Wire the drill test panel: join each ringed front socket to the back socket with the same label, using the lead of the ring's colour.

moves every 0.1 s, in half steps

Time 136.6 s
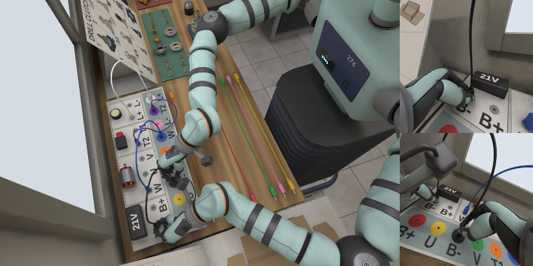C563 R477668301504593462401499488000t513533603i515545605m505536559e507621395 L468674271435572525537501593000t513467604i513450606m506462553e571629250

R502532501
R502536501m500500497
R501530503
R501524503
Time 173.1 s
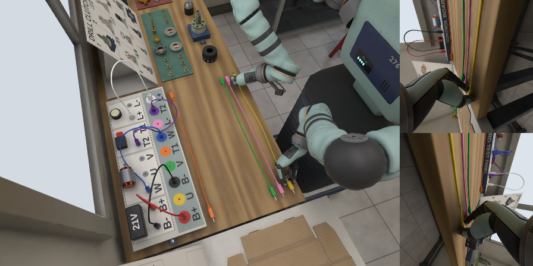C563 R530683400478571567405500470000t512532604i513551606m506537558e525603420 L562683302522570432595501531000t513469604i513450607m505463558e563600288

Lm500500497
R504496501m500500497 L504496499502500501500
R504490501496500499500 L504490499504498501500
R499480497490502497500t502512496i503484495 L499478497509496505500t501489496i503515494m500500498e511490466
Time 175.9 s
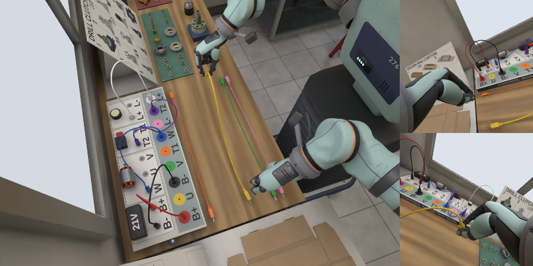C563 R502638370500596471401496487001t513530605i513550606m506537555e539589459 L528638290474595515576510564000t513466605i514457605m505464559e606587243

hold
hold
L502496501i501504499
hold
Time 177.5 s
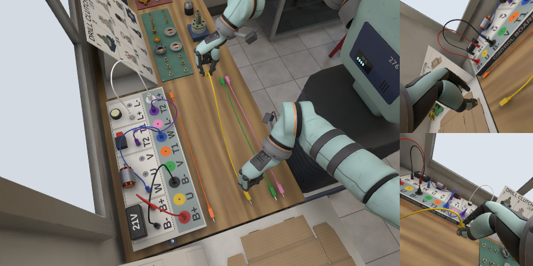C563 R502638370500596472401496487001t513530605i513550606m506537555e539589459 L528655293510595469585508552011t513478604i513444605m505464562e584587258

L501540509474506481500
L501540509474506481500
L502544507475506479500
L502546507475506479500
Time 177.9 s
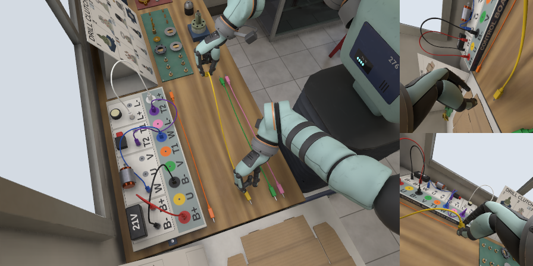C563 R502638370500596471401496487001t513530605i513550606m506537555e539589459 L529665294523584451588504547010t513477604i513444605m505464562e574591268

L502550507474506481500
L502554507476504484500
L503544505483504486500
L503526503490504493500
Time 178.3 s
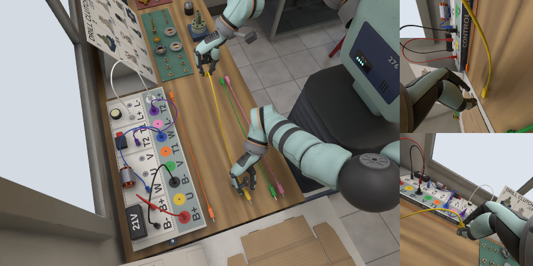C563 R501638370500596471401496487001t513530605i513550606m506537555e539589459 L529675295530572437590500543010t513477604i513444605m505464562e567598278

L504512501495502496500
hold
hold
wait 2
L503502499
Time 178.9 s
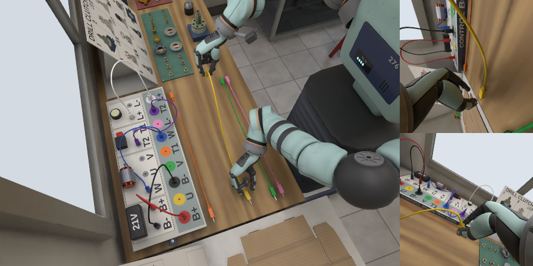C563 R502638370500596471401496487001t513530605i513550606m506537555e539589459 L529676295531570436590500543010t513477604i513444605m505464562e566600280

L505510497
L505520497500502500500
L503526499
L503524499
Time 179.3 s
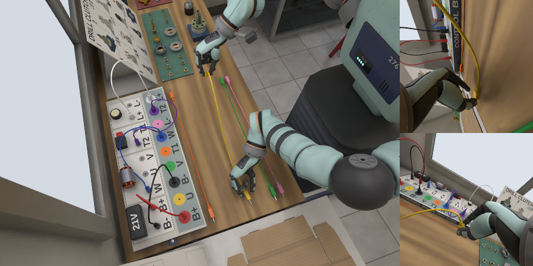C563 R502638370500596471401496487001t513530605i513550606m506537555e539589459 L529681295530570436591500542010t513477604i513444605m505464562e566603280

Rt502510497i501491498 L503516499
L503510499
hold
hold
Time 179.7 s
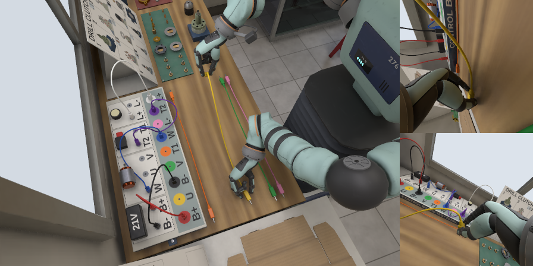C563 R502638370500596471401496487001t513530605i513550607m506537555e539589459 L529683294530570436591500542010t512477604i513444605m505464562e565606280

hold
hold
L503498499
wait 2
Lt500496500i500505500
hold
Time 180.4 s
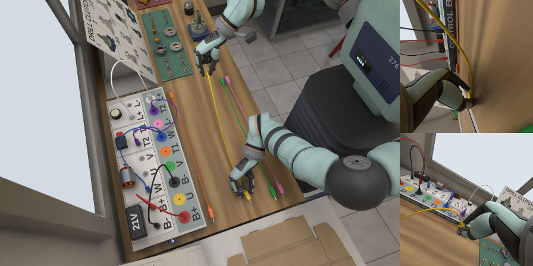C563 R502638370500596471401496487001t513530605i513550607m506537555e539589459 L529684294530570436591500542008t512475604i513445606m505464562e565606280

Lt500496500i500505500
Lt501496500i501506500
Rt501509497 Lt500496500i501507500
Lt500496500i501507499
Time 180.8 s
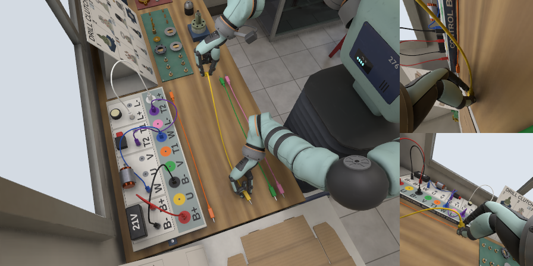C563 R502638370500596471401496487001t513531605i513550607m506537555e539589459 L529683294530570436591500542002t513471605i513449607m505464562e565606280

Lt500500499
Lt501495498i502509497m500500499
Lt501489496i502513495m500500497
Lt502486495i503515494
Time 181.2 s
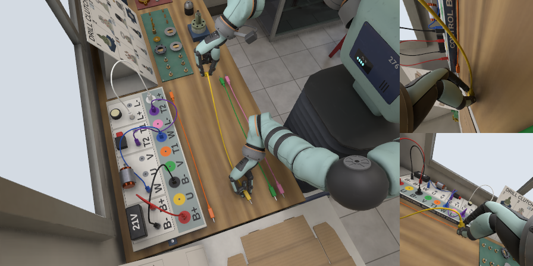C563 R502638370500596471401496487001t513531605i513550607m506537555e539589459 L529683294530570436591500542001t513471604i513452606m506463560e565606280

L503498499502502501500m500500497
L503494499m500500497
Rt500508498i502490497 L504484499507498504500t501487496
L503468497515496511500t501489497i501511496m500500497
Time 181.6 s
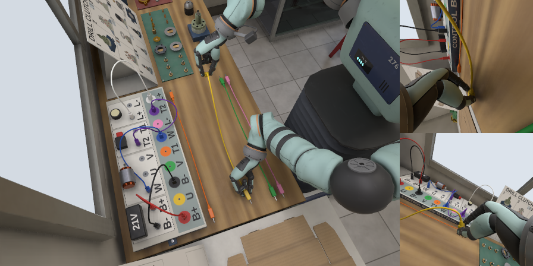C563 R501638370500596471401496487001t513530605i513550607m506537555e539589459 L529681294528574439591501542001t513471604i515452606m506463557e566604279

L504460495522496517500t501493498i500507497
L504462493525494521500t501494498i500506498m500500497
L504464493527492521500t501493498i500507498m500499498
L504466493527494519500t501494498i500506498
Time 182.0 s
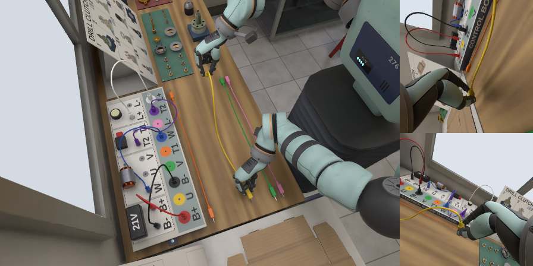C563 R502638370500596471401496487001t513530605i514549607m506537555e539589460 L529674294518588456588506547002t513471604i513451606m506463554e572598269

L502464492527494521500i501507498
L502460492527494521500m500500501
L504458493527494521500
L504456493527494521500
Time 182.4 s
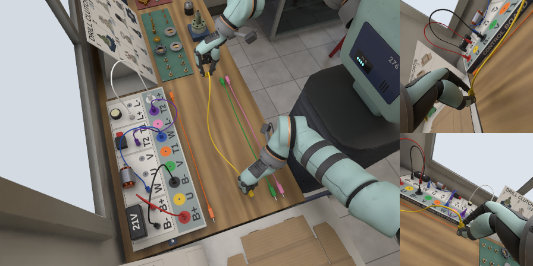C563 R502638370500596471401496486001t513530605i514549607m506537555e539589460 L529666293504597476585509552002t513471604i513451606m506463555e581594258

L502452492527494521500
L502448492527494519500
L502444492527494519500
L503440490527492521500
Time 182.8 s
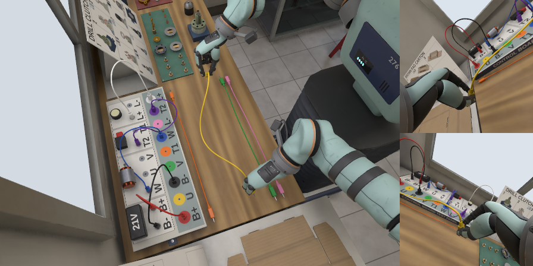C563 R502638370500596471401496486001t513530605i514549607m506537555e539589460 L528654292489599497580510559002t513471604i513451606m506463555e592591249

Rt502510497i501492497 L503434490527492521500
L501426490525494521500
L501434492520496515500
L501452496515498511500
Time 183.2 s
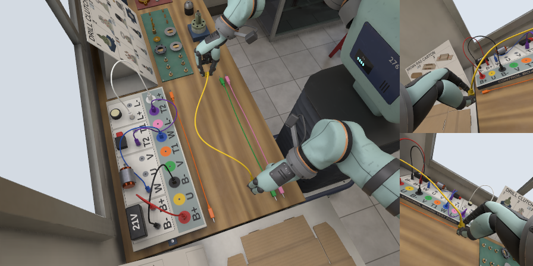C563 R502638370500596471401496487001t513530605i513550606m506537555e539589459 L528640290476596513576510564002t513471604i513451606m506463555e604587244

L501472498508498507500
R502498501
L502496501
hold
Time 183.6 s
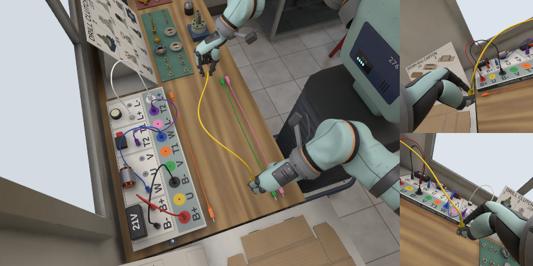C563 R502638370500596471401496487001t513530605i513550606m506537555e538589459 L528638290474595515576510565002t513471604i513451606m506463555e606587243

hold
hold
hold
hold
hold
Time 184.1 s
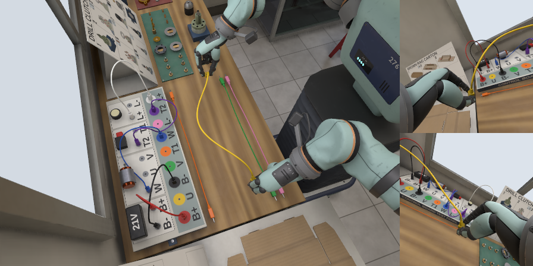C563 R502638370500596471401496487001t513530605i513550606m506537555e539589459 L528638290474595515576510565002t513471604i513451606m506463555e606587243

B503500500
L503496503 B512499500
Lt502494499 B520499500
B520499500
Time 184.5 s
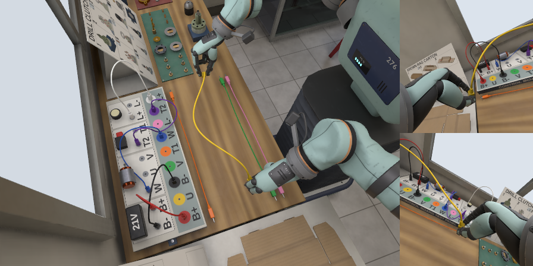C563 R498638369499596471401495487001t513530605i513550606m506537555e534589458 L524637289474595515576511565002t513471604i513451606m506463555e601587242

L494502498
hold
hold
hold
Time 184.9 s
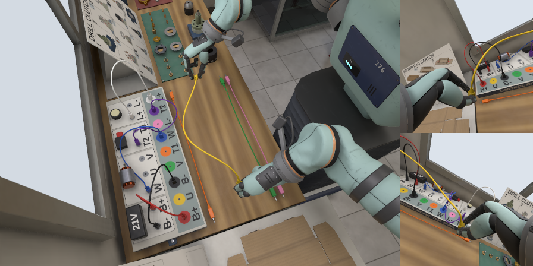C563 R495638368499596471401495487001t513530605i513550606m506537555e532589458 L521638289474595515576510565002t514472605i513451606m506463555e599586241

hold
hold
hold
hold
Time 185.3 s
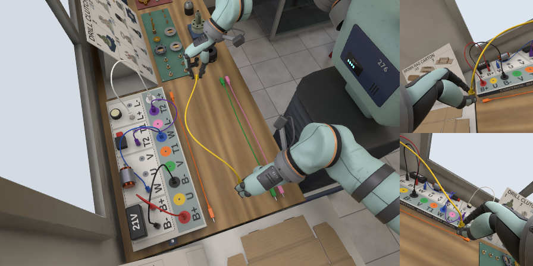C563 R494639368500596472401496487001t513530605i513550606m506537555e531589458 L520638288474595515576510565002t514472605i513451606m506463555e599587241

hold
hold
hold
hold
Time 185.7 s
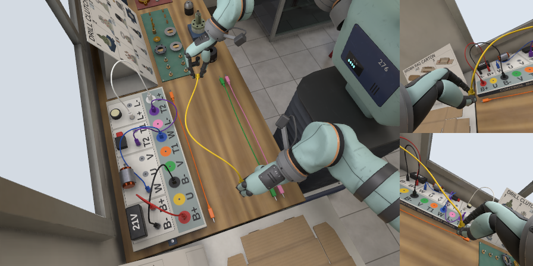C563 R495638368499596471401495487001t513530605i513550606m506537555e532589458 L521638289474595515576510565002t514472605i513451606m506463555e599586241

hold
hold
hold
hold
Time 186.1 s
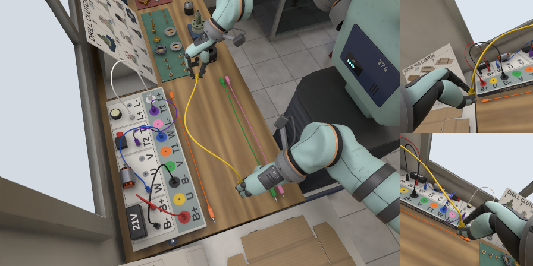C563 R495638368500596471401496487001t513530605i513550606m506537555e531589458 L521638288474595515576510565002t514472605i513451606m506463555e599587241

R496490492496500499500 L498492499502500501500t500493498i501506498
R486480479492502498500 L490484499505498504500
R475466461488502498500 L481472500508496507500
R466454447482502498500 L473462500514496509500
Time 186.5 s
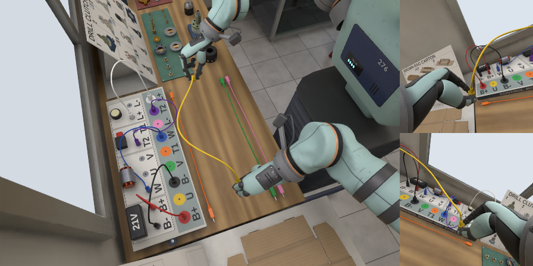C563 R491634363501594466401496488001t513530605i513550606m506537555e530589454 L518635288472594518574510566002t514471604i514451606m506463555e599586241

R461446439478502497500t500510497i501489497 L469454499515496511500
R458444434478504497500t500512496i501488496m500500499 L465450499517494514500i501507498
R455448431478504497500t501513495i502487495 L454448498520494515500t500491497i501508497m500500499
R451456428478502497500t502514495i503485495m500500498 L444448499522494515500t500490497i501510497
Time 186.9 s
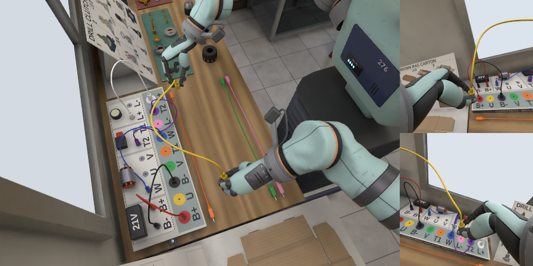C563 R481623348503588452400498490001t513531605i513550606m506537554e525589444 L509624288462588530571507570002t514471604i514451606m506463555e598585242

R449466423479502500500t502516494i503484494 L439458500520494515500t501489496i502511496m500500498
R448476420481504500500 L439472500517494514500t501488496i502512496
R448488420484504499500 L450486499512496510500t501486495i502514495
R448498420485502500500 L464494501508496507500
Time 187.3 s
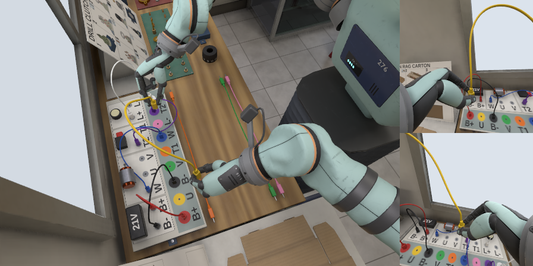C563 R469618330504580440400499492000t513531605i514550606m506537553e520592427 L495618288454580539568504574001t513470604i513451606m506463553e592587244

R448504419487502500500 L470502501506498506500
R449512421487502500500 L468510500506498506500t501491497i501510497
R456536434489502501500 L460532502508496507500t501494498i501506498
R466560449491502501500e506542428 L453558502510496507500m500500501e464540514
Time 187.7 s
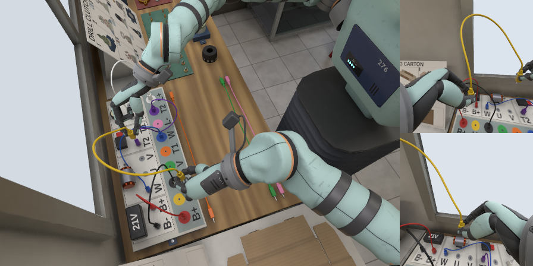C563 R458622313505575434400500493000t513531605i514550606m506537553e519599407 L487622288449575542566502575001t513471604i513451606m506463553e587592246

R481576473491502501500 L470578503506498506500t501493498i501508498e475546507
R495586494 L491586501503498505500t501491497i502509497e485554500
R503590503496502501500t502513495i502486495 L501588503503498503500t501493498i502508498e490554499
R505588504t502509497i501490497 L503588503t501494498i501507498
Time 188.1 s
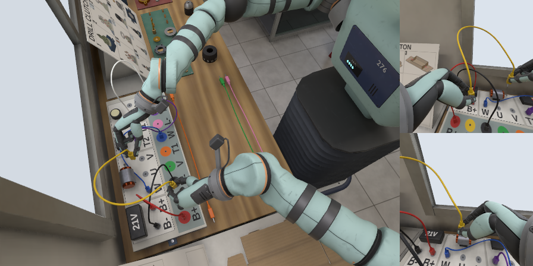C563 R455641309504572430400500494000t513531605i514550606m506537553e519609403 L482641288446572545564501576001t513471604i514451606m506463554e583602247

R504586501497502501500t501508498i500491497m500500501 L503586503501500503500
R501580503 L502578501501500503500m500500501
R503566503498500499500 L502564501
R505550504m500500501 L503548503
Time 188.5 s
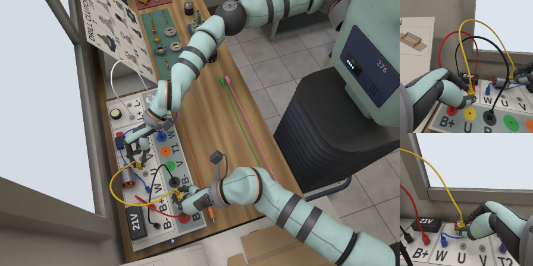C563 R455659309503571429400500495001t513530605i513550606m506537553e520619402 L482659288446571545565500576002t514471604i513451606m506463554e582614247

R505532504 L504532501e494518506
R503516503 L502518501
R505506504 L501506503
hold
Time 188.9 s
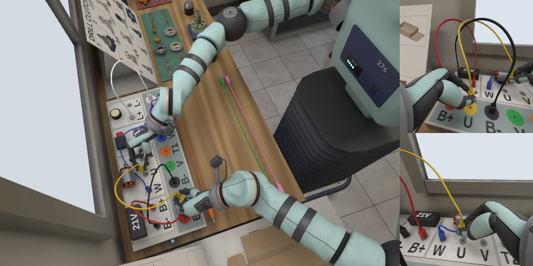C563 R455664309504571429400500495001t513530605i513550606m506537554e520623401 L482665288446571545564501576002t514471604i513451606m506463555e582616247

hold
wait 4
R505496504 L501494503
hold
R505496504
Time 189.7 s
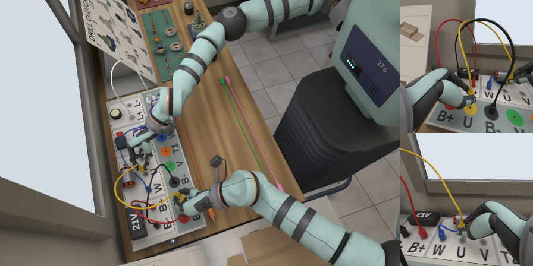C563 R455664309504571429400500495001t513530605i513550606m506537554e520623401 L482664288446571545564501576002t514471604i513451606m506463555e582616248

hold
R505496504
hold
R503498503 L502500501497500501500
R503502503 L501504503495500503500
R505508504501500503500 L501510503491500503500
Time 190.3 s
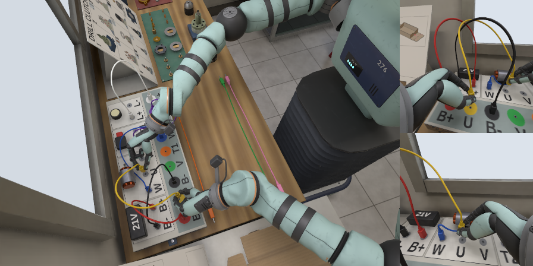C563 R455665309504571429400500495001t513530605i513550606m506537554e520623401 L482665288445571544565503576002t514471604i513451606m506463555e582617248

R505512504 L499516502486500504500
R504512501501500503500 L499516502t500495499i502508497
R504512501 L502512501496500501500
R505510504 L504510501
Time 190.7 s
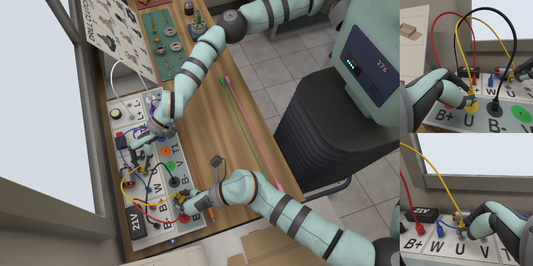C563 R455669309502571430400498495001t513530605i513550606m506537554e521625400 L482669288444573539565509576002t513472604i514452606m506463555e581620249

R505508504 L502508501
R503504503 L501504503
R503502503 L501504503t500492498i500508498
Lt500490497i500509497m500500499
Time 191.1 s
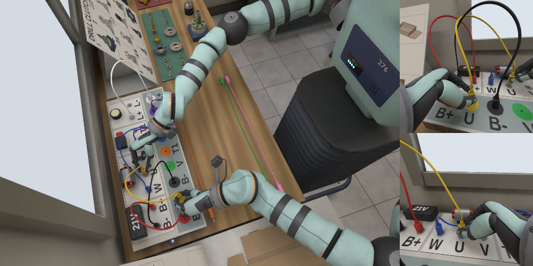C563 R455670309502571430400498495001t513530605i513550606m506537554e521626400 L482670288444573539564509576002t514473605i514452605m506463555e581621249

Rt501511496i502490497 Lt500489496i501511496
Rt501512496i502489497 Lt500487496i502512495
Rt501514495i502487496m500500499 Lt500486496i502513495m500500499
Ri502485495
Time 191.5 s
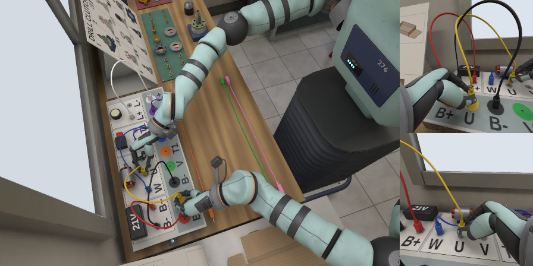C563 R455670309502571430400498495000t513531605i513550607m506537554e521626400 L482670288444573539564509576002t513472605i513453605m506462554e581621249

Rt501515494i503484494 Lt501485495
Rt501516494i503483494 Li503514495
L501498503
Rt500511496i500487495 L501496503
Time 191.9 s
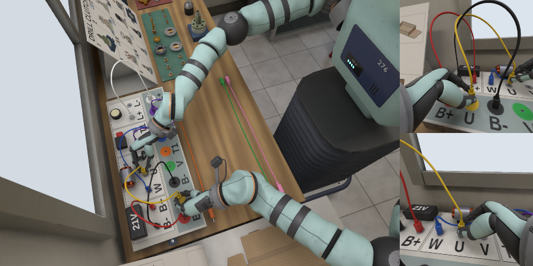C563 R455670309502571430400498495000t513531605i515550607m506537553e521626400 L482671288444573539564509576001t514471604i516452606m506463553e581621249

Rt500513496i500486495 L501490503
Rt501514495i501485494 L501484503t500490497i499511496
Rt501516494i503484494 L503490503t500493498i498507497
L504500501i499508497m500500501
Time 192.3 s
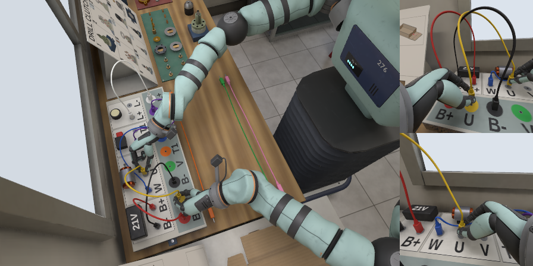C563 R455670309502571430400498495000t513531605i513550606m506537553e521626400 L482669288444573539565509576001t512471604i514452606m506463553e581620249

L504504501
Rt501513495i501486495 L503504503
Rt501512496i501487496 L501504503
Rt501513495i501486495
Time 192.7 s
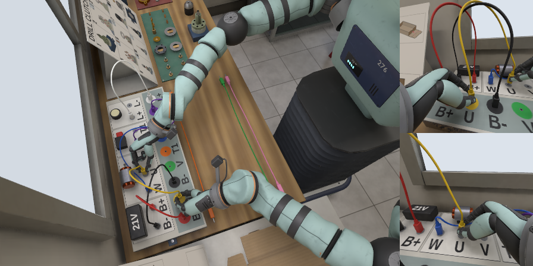C563 R455670309502571430400498495000t513531605i513550606m506537553e521626400 L482671289444573539564509576002t512472604i514452606m506463554e581622249

Rt501515494i502484494
Rt501514495i502485495
Rt501515495i503484494
hold
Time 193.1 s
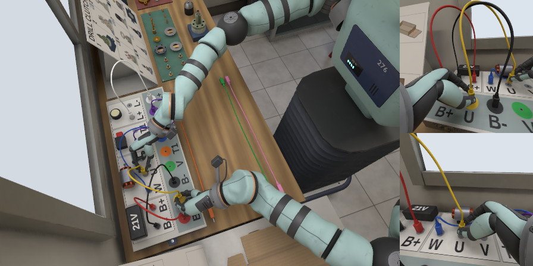C563 R455670309502571430400498495000t513531605i513550606m506537553e521626400 L482671289444573539565509576002t512472604i514452606m506463554e581622249

Ri503483494
hold
Rt502520492i503480492 Lt501491498i501510497m500500501
Rt504530485i506470484 Lt502486495i503515494
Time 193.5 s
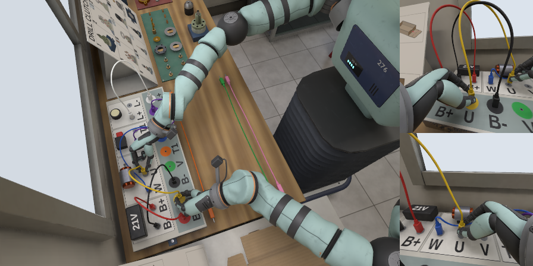C563 R455670309502571430400498495000t513531605i514550606m506537553e521626400 L482671288444573539565509576002t512472604i513452606m506463554e581622249

R506500500t505534481i507466480 L500500500t502482493i503519492
R506504500t503527487i504472486m500501499 L499506502t502481493m500500499
R506510500t503526488i505473487 L499512502
R506518500t504529485i506469484 L499518502t502479491i501523489m500500498e493510508
